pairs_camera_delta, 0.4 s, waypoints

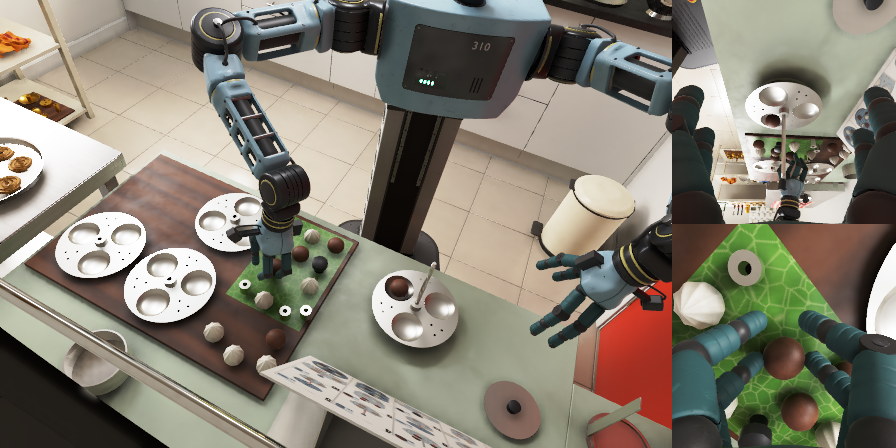R -142 86 887, -24 68 69, -40 -72 57, 22, tips 19 -20 130, 19 18 130, -19 24 131, -19 -24 131. L 351 126 707, -43 47 77, -37 69 -63, 112, tips 19 66 131, 19 -66 131, -19 -66 131, -19 66 131. Base. Camera 776, 9 -65 -76

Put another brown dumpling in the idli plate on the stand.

R: position x=+28 y=-4 z=-69 rotation rx=+0.0 ry=-0.8 rz=-1.2 grip=-1 thumb thumb_x=+0 thumb_y=+0 thumb_z=+0 index index_x=+0 index_y=-1 index_z=+0 middle middle_x=+0 middle_y=-5 middle_z=-1 ring ring_x=+0 ring_y=+4 ring_z=-1 | L: position x=+0 y=+0 z=+0 | base forward=+0 left=+0 turn_left=+0.0
